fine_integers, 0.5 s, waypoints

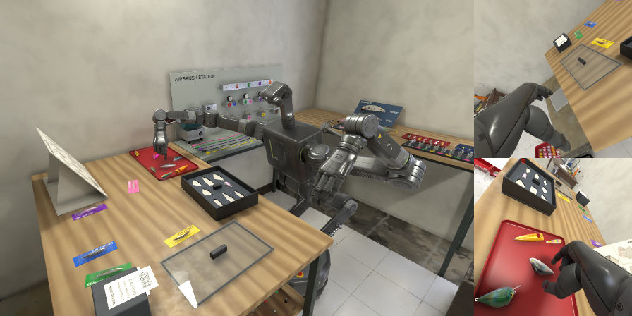R 616 -388 63, 0 0 -100, 29 96 0, 24, tips 15 20 125, 15 74 126, 7 44 75, -10 40 66, -22 39 60. L 352 490 218, 0 0 -100, -98 -17 0, 96, tips 15 12 123, 21 -106 124, 4 -106 125, -13 -107 122, -28 -104 102. Base. Camera 911 929 625, -45 -79 -41, -87 49 0
61569,-38845,6280,-4575,-31053,-1,2414,1492,1980,12453,1475,7428,12561,651,4358,7471,-964,4030,6592,-2161,3949,5969,35172,49041,21780,24054,-20192,22,9600,1508,1200,12308,2109,-10568,12423,399,-10622,12529,-1253,-10688,12155,-2814,-10439,10221,0,0,0

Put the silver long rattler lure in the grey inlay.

60730,-37290,3468,-4251,-31174,45,2396,1506,1953,12455,1466,7439,12558,647,4350,7472,-968,4029,6602,-2148,3951,5977,35108,49041,21798,24049,-20189,30,9600,1508,1200,12308,2109,-10568,12423,399,-10622,12529,-1253,-10688,12155,-2814,-10439,10221,1,4,-1
